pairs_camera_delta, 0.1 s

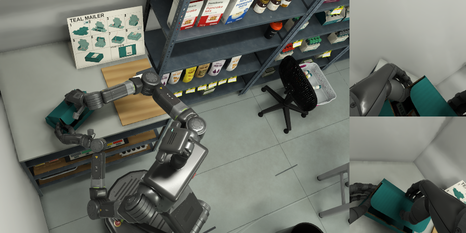R -502 -51 1707, -27 38 89, -79 -61 2, 39, tips 15 20 124, 21 73 125, 4 74 125, -12 73 121, -27 72 109. L -565 39 1704, -57 -70 42, 81 -42 40, 3, tips 14 -37 124, 21 -55 125, 5 -54 125, -13 -57 120, -24 -52 109. Base. Camera 2620, 22 -41 -88

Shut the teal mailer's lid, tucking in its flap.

R: position x=-1 y=+1 z=+4 rotation rx=-0.3 ry=+0.4 rz=-0.2 grip=-15 thumb thumb_x=+1 thumb_y=+7 thumb_z=-1 index index_x=+0 index_y=-2 index_z=+0 middle middle_x=+0 middle_y=-1 middle_z=+0 ring ring_x=+0 ring_y=+0 ring_z=+0 little little_x=+0 little_y=+0 little_z=+0 | L: position x=+7 y=+9 z=-8 rotation rx=+0.0 ry=+0.1 rz=+0.2 grip=+3 thumb thumb_x=+0 thumb_y=+2 thumb_z=+0 index index_x=+0 index_y=-1 index_z=+0 middle middle_x=+0 middle_y=-3 middle_z=+0 ring ring_x=+0 ring_y=-2 ring_z=+0 little little_x=-1 little_y=-4 little_z=+0 | base forward=+0 left=+0 turn_left=+0.0
